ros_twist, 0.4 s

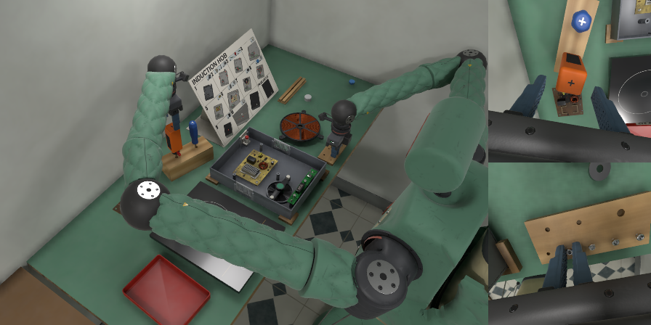R 483 -334 25, -1 0 -100, 11 -99 0, 10. L 898 99 252, 0 0 -100, -98 21 0, 64. Base. Camera 1 787 1289, 42 -51 -75, -76 -64 0

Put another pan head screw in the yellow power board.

right_twist: {linear: {x: 0.001, y: 0.002, z: 0.030}, angular: {x: 0.00, y: 0.00, z: 0.00}}
right_gripper: {position: 0.000}
left_twist: {linear: {x: 0.000, y: 0.000, z: 0.000}, angular: {x: 0.00, y: 0.00, z: 0.00}}
left_gripper: {position: 0.064}
cmd_vel: {linear: {x: 0.000, y: 0.000}, angular: {z: 0.000}}
